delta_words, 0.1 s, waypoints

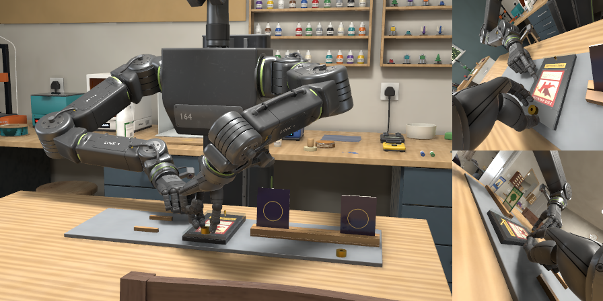R -80 348 1117, 20 89 -41, 38 -46 -81, 0, tips 28 65 79, 25 92 103, 4 34 54, -8 32 50, -19 31 46. L -38 314 1002, 1 100 0, 66 0 -75, 26, tips 13 -20 104, 20 -58 105, 6 -58 105, -8 -34 53, -18 -32 48. Base. Camera 354, 0 17 99, 100 0 0

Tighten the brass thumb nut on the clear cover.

R down 6 tipaway 1 tipleft 1t500501500i498485503m500500500r500500501l500500500 L up 4 tipnear 1 ccw 36 open 1t500501500i500501500m500501500r500500502l500500501 B500500500
